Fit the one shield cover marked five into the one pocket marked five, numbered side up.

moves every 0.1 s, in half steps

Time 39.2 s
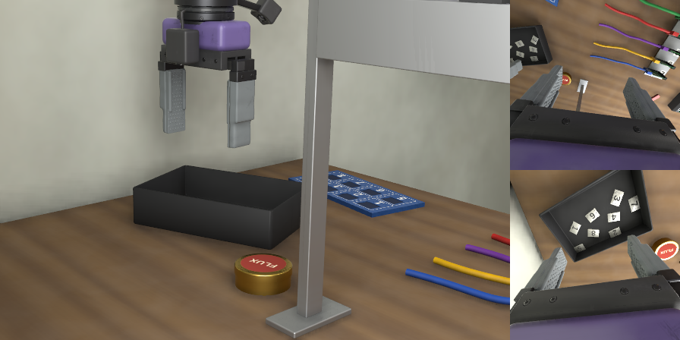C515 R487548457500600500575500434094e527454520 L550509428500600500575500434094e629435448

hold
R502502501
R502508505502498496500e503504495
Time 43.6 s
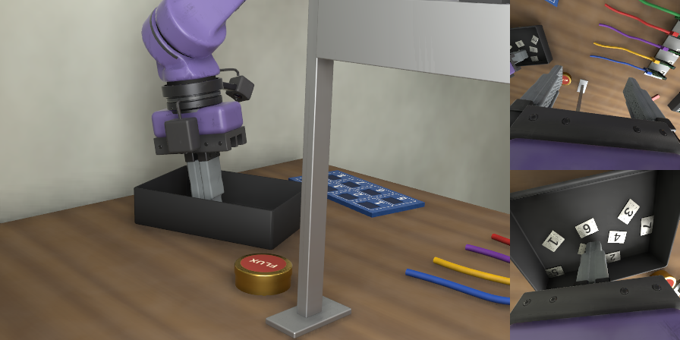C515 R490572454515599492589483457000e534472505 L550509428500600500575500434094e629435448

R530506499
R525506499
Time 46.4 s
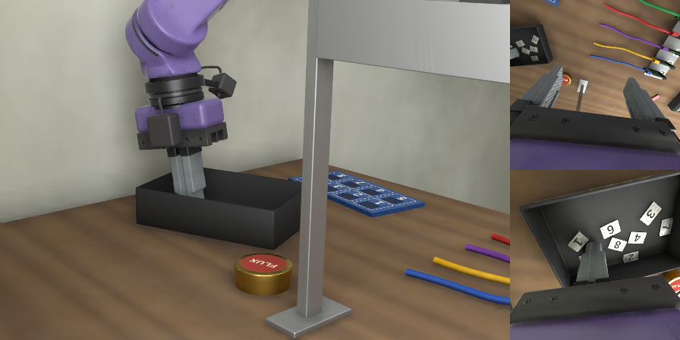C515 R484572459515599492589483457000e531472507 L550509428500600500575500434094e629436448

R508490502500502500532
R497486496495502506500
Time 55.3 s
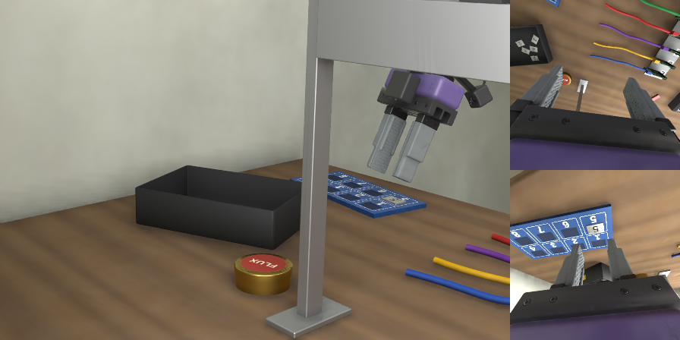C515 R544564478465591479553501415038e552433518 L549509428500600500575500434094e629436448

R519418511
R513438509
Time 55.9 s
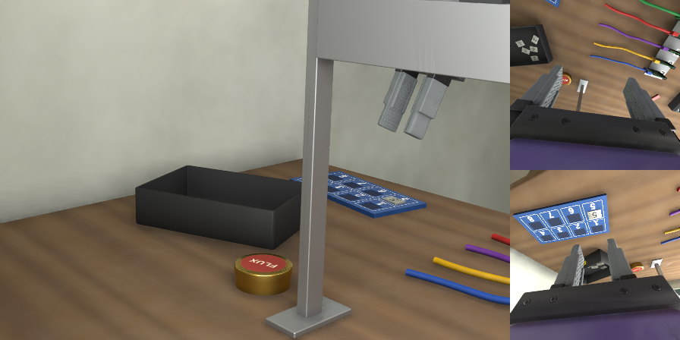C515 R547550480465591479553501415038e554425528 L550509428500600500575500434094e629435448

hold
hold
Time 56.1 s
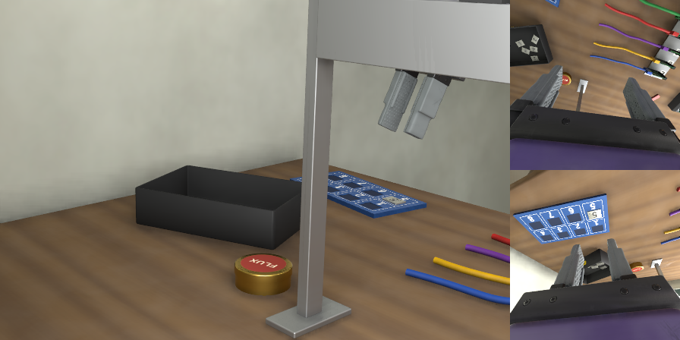C515 R547550480465591479553501415038e554425528 L550509428500600500575500434094e629435448

hold
hold
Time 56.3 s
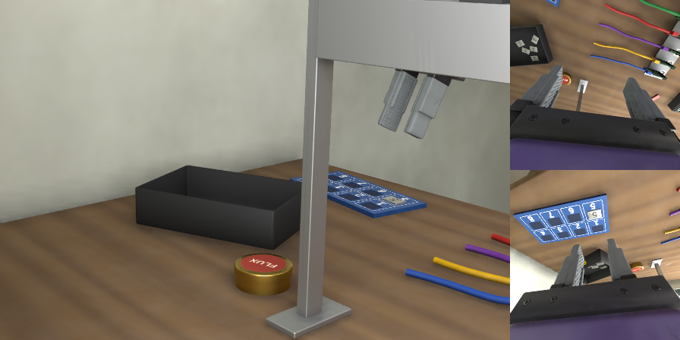C515 R547550480465591479553501415038e554425528 L550509428500600500575500434094e629435448

hold
hold
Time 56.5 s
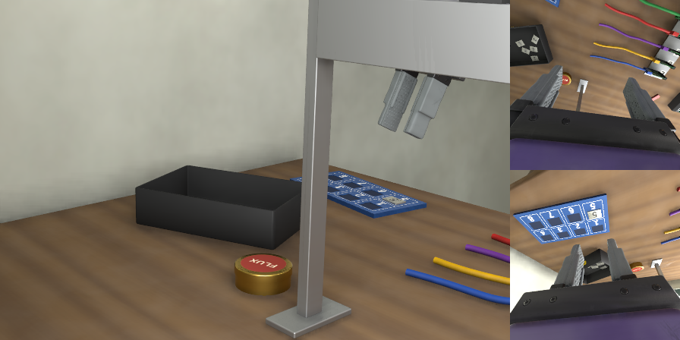C515 R547550480465591479553501415038e554425528 L550509428500600500575500434094e629435448

hold
hold
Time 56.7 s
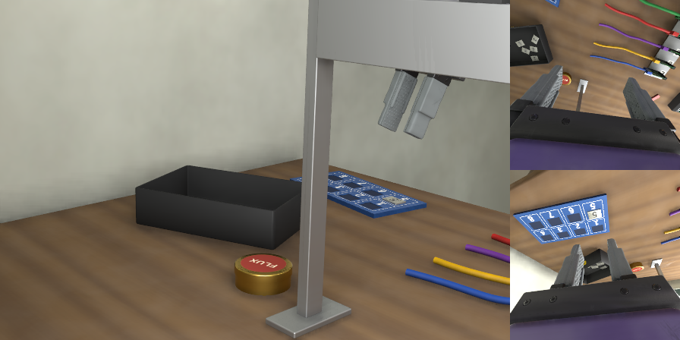C515 R547550480465591479553501415038e554425528 L550509428500600500575500434094e629435448

done
